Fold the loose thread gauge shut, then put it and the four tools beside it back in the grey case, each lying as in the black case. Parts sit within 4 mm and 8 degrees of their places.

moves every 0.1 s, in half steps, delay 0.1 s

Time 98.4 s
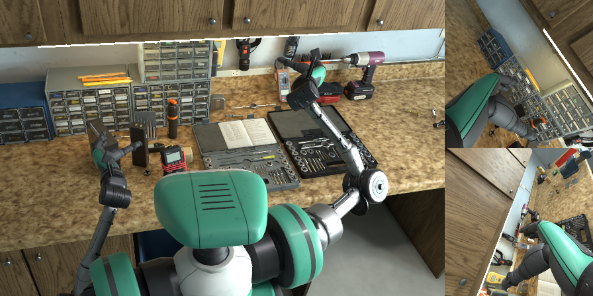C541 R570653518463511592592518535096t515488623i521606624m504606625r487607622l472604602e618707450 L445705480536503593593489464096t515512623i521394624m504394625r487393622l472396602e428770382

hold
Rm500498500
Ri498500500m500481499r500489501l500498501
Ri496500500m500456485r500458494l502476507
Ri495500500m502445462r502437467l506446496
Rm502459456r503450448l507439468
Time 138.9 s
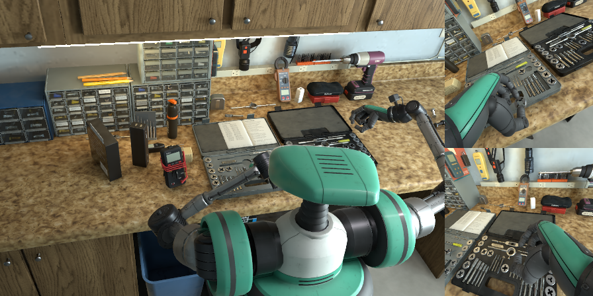C541 R641735552435574483475500597005t517532607i518562608m506543574r490540566l479539559e686716455 L565752495533594507521500402010t518472607i518437608m506456566r490459559l478459553e484751442

hold
L500500506500498500500
L505500520500492500500
L513506554500474500500
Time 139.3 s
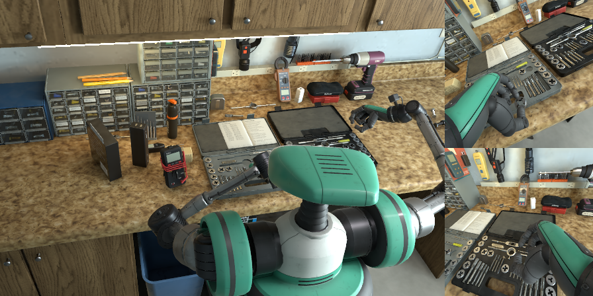C541 R640735552436575483475500597005t517532607i518562608m506543574r490540566l479539559e686716455 L565752498533594508525500403010t518472607i518437608m506456566r490459559l478459553e485751443

L521512585500454500500e553476546
L525524604500442500500t499498498i500504499m500500501l500500501e557450559
L524530608503440500500t499497498e563444556
L521534605503452500500i501505498m500499499r500499499l500500499e567462541
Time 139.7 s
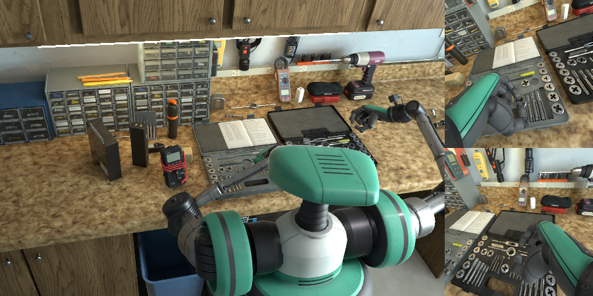C541 R641735552436575483475500597005t517532607i518562608m506543574r490540566l479539559e686716455 L569757516529594518555499416010t517472607i518436608m506456567r490459559l478459554e496743453

L520534595503468500500t500496498i501506498m500499498r500499498e566478528
L513526568501482499500i501507497m500500497l500499498
L508514537t500495497i501508497m500500498r500499498
L503504514
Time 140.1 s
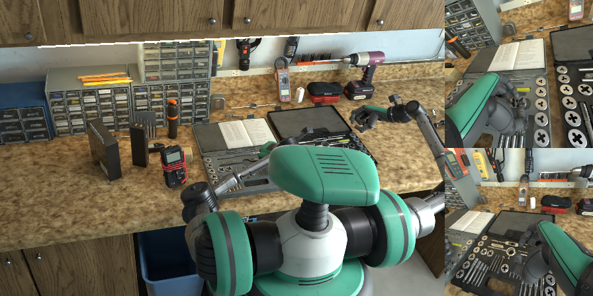C541 R641735552435575483475500597005t517532607i518562608m506543574r490540566l479539559e686716455 L572762531526594523567499426010t517471607i518436609m506456564r490457557l478458552e506740457

Lt500496497i501507497m500499499
Lt500498498i501505497
Lt500499499i501504498m500500501r500501501l501501501
Lm500501502r500501502
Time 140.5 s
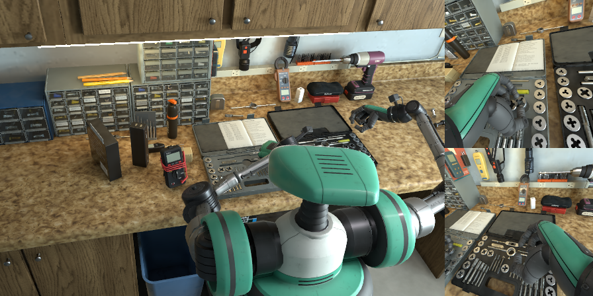C541 R641735552435575483475500597005t517532607i518562608m506543574r490540566l479539559e686716455 L572762531526594523567499426010t518471607i518436609m506455563r490457556l478458552e506740457

L501500499501502499500m500501503l501501502
L504504499504506493500r500500502
L506506500504510487500
L503508500503510489500
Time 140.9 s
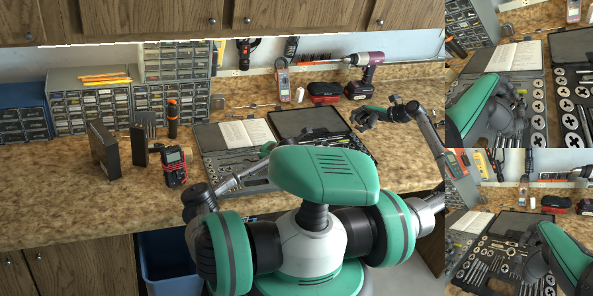C541 R641735552435575483475500597005t517532607i518562608m506543574r490540566l479539559e686716455 L573763531532592524564498423010t518471607i518436608m506456566r490458559l479459554e504742455

L500508500
L500508500
L500508500
L499506499
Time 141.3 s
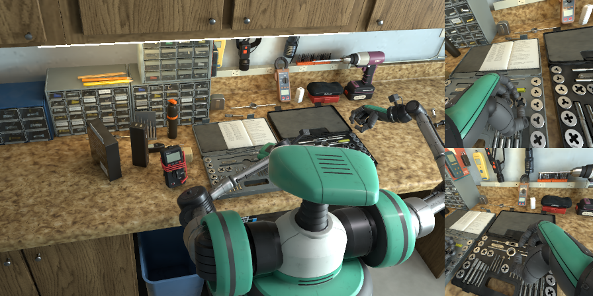C541 R641735552435575483475500597005t517532607i518562608m506543574r490540566l479539559e686716455 L573764531534591524562497422010t518471607i518437608m506456566r490458559l479459554e503743454

L497504497
L496500496499500501500
L496500496497500503500
L499500499494500508500
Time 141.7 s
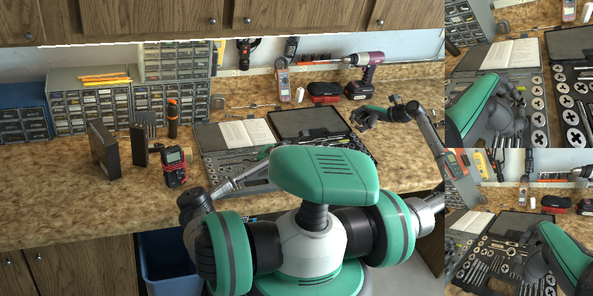C541 R640735552435575483475500597005t517532607i518562608m506543574r490540566l479539559e686716455 L572765530533592523562497422010t518471607i518437608m506456566r490458559l479459554e503744454

L500500500491500511500
L503500500490500513500
L503502500490500513500
L503502500493500510500
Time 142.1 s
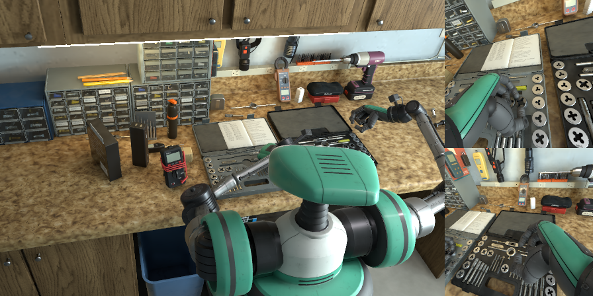C541 R641735552435575483475500597005t517532607i518562608m506543574r490540566l479539559e686716455 L572765530525595517563497422010t518471607i518437608m506456566r490458559l479459554e506741456

hold
L500500500500500500500t499498499i501505498
Lr500500499
Lm500500499l500500499
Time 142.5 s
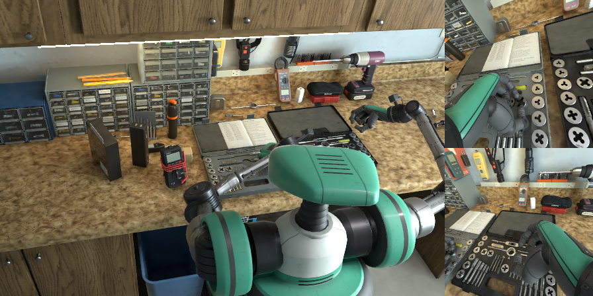C541 R641735552435575483475500597005t517532607i518562608m506543574r490540566l479539559e686716455 L572765530524596516563497422010t517471607i518437608m506456566r490458559l479459554e507740457

Lt499498498
L500500500
hold
Lt499499499i500504498
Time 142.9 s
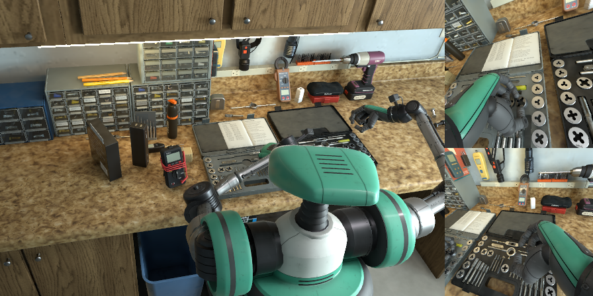C541 R641735552435575483475500597005t517532607i518562608m506543574r490540566l479539559e686716455 L573765530524596516563497422010t517471606i518436608m506456565r490458558l478459553e507740457

L499500499
L497502500m500500501l500500501
Lr500500501
L499502499
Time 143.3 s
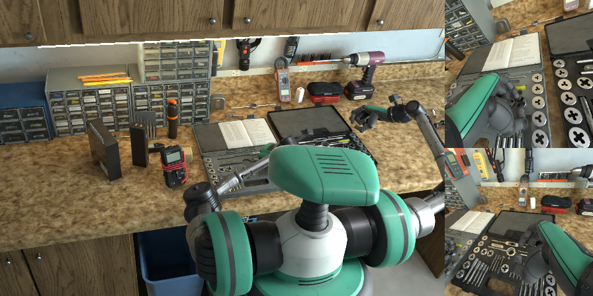C541 R641735552435575483475500597005t517532607i518562608m506543574r490540566l479539559e686716455 L572765530524596516563497422010t517471606i518437608m506456566r490458559l478459554e507740457

Lt500498499i501505498
L501502499t500497498m500500499r499500499l501500499
Li501506498m500500498r499499498
L503502500t500496498i501507497m500499498l500499498
L501502501t500496498m500499498r500499498
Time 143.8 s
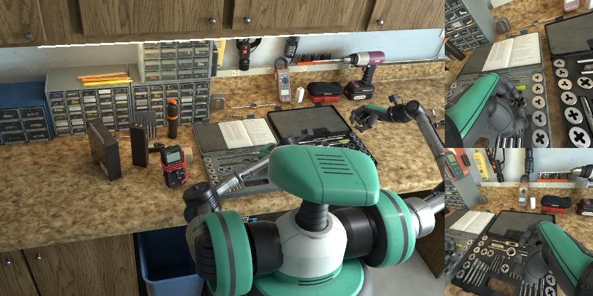C541 R640735552435575483475500597005t517532607i518562608m506543574r490540566l479539559e686716455 L572766530524596516563497422009t517471606i518436608m506456565r490458558l479459553e507741457

hold
L499502501m500500499l500500499
Lr500500499
hold
L499500499
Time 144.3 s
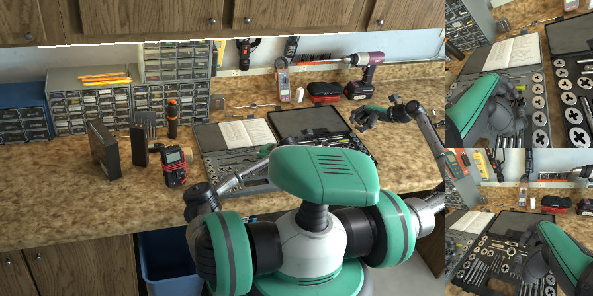C541 R641735552435575483475500597005t517532607i518562608m506543574r490540566l479539559e686716455 L572766530524596516563497422010t517471607i518437608m506455563r490457556l478459551e507741457

L499500499
L501500499
hold
hold
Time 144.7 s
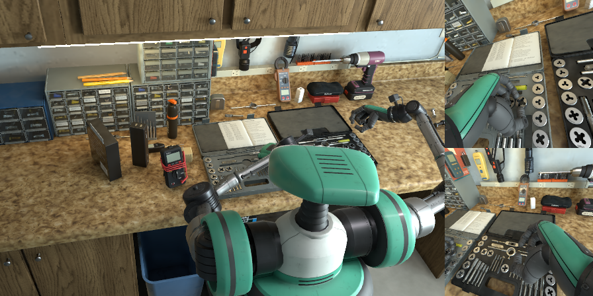C541 R641735552435575483475500597005t517532607i518562608m506543574r490540566l479539559e686716455 L572766530524596516563497422010t517471607i518437608m506455563r490457556l478459551e507741457

hold
L500500500t500498499i501503499
Lt500501500i500499500
hold
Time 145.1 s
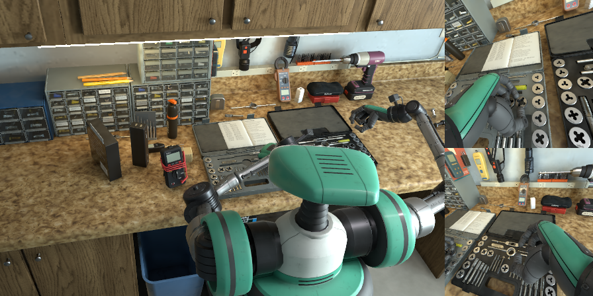C541 R641735552435575483475500597005t517532607i518562608m506543574r490540566l479539559e686716455 L572766530524596516563497422010t517471607i518437608m506455563r490457556l478459551e507741457

Lt500502500i500498500
Lt499505500i499495500m500501503r500501502l500500501
Lt500504500i499494500m500501506r500503503l501503503
Lm500500506r500502506l501502505
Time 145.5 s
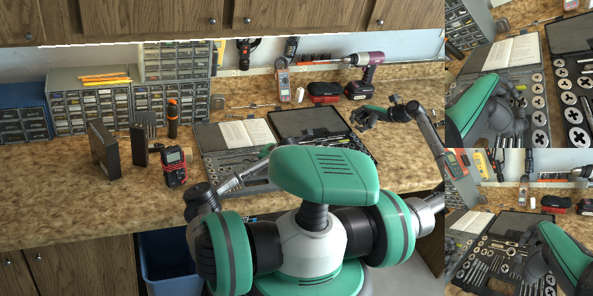C541 R641735552435575483475500597005t517532607i518562608m506543574r490540566l479539559e686716455 L572766530524596516563497422016t517476607i517432608m506456566r490459558l478459552e507741457

Lm500500506r500501504l501501503
L500494500m500500505r500500503l501500502
L500486500m500501504r500500502l500500502
L500474500r500500502
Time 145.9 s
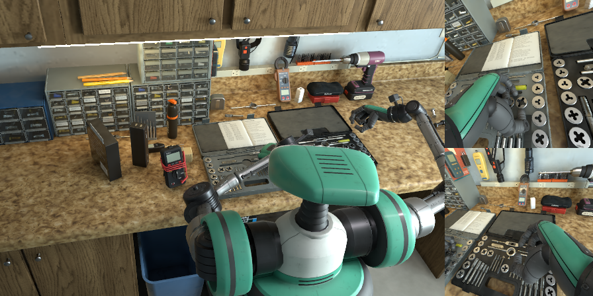C541 R641735552435575483475500597005t517532607i518562608m506543574r490540566l479539559e686716455 L572765530524596516563497422018t517476607i517430608m506456573r490460562l479461556e507740457

L500464500m500500501r500500502l500500502
L500468500r500500502
Lr500500502l501500502
L499496499r500500502
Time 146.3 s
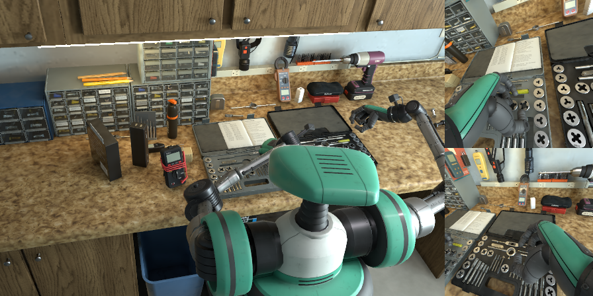C541 R641735552435575483475500597005t517532607i518562608m506543574r490540566l479539559e686716455 L572760530524596516563497422018t517476607i517430608m506456574r490460564l478461558e508738458

hold
hold
L500500500 B500501499
B499508493
B497519484
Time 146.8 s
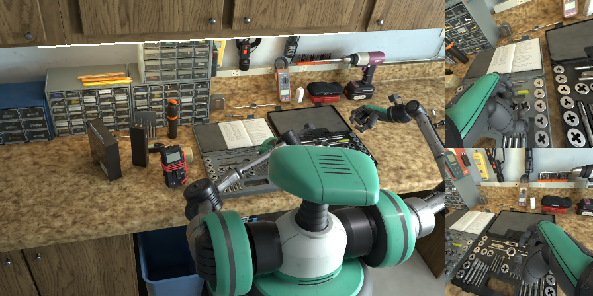C541 R641735552435574483475500597005t517532607i518562608m506543574r490540566l479539559e686716454 L572759530524596516563497422018t517476607i517430608m506456574r490460566l479461559e507738458

B494531473
B493541465
B492551457
B492557451
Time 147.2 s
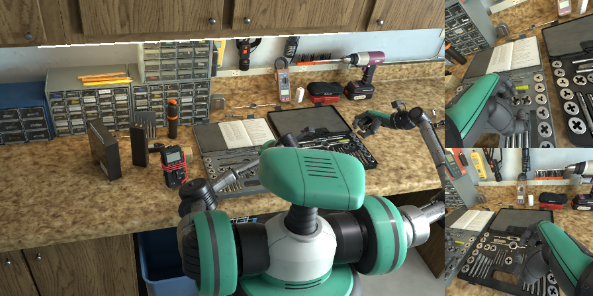C541 R641735541434574488483500598005t517532607i518562608m506543574r490540566l479539559e677716437 L571759524525596514556497417018t517476607i517430608m506456574r490460566l479461559e499738457

B491561447
B492562446
B491561448
B492556452
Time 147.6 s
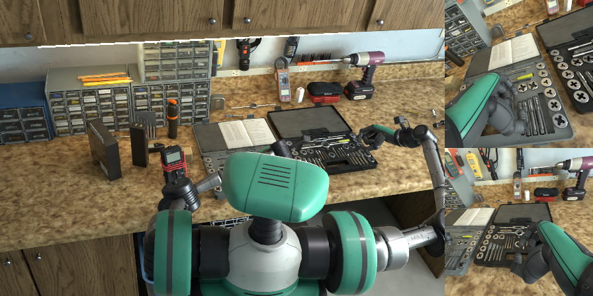C541 R639735520433575498497500600005t517532607i518562608m506543574r490540566l479539559e659716413 L567759514527596510544497410018t517476607i517430608m506456574r490460566l479461559e486738459

B492549458
B494540466
B495528475
B497516486
